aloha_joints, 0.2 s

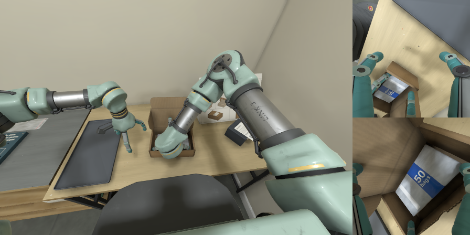R joints 103 0 -133 124 -162 91 117, 467 -30 81, 63 -6 -78, -78 6 -63, 142, tips 0 -103 132, 89 51 133, -89 51 133. L joints 96 37 -102 111 -118 96 107, 462 161 140, 0 0 -100, 45 89 0, 130, tips 0 73 147, 63 -37 147, -63 -36 147. Torso joints 373. Base. Camera 107 -10 609, 69 -9 -72, -13 -99 0
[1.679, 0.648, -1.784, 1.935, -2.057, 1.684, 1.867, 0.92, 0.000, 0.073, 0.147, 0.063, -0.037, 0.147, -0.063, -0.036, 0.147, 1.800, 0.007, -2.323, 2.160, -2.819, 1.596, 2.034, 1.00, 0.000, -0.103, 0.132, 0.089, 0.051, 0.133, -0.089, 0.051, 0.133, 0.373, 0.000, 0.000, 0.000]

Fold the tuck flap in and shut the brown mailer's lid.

[1.755, 0.662, -1.798, 1.864, -1.989, 1.708, 1.611, 0.81, 0.000, 0.065, 0.147, 0.054, -0.032, 0.147, -0.054, -0.031, 0.147, 1.799, 0.009, -2.323, 2.160, -2.819, 1.594, 2.033, 1.00, 0.000, -0.103, 0.132, 0.090, 0.051, 0.133, -0.090, 0.052, 0.132, 0.373, 0.000, 0.000, 0.000]
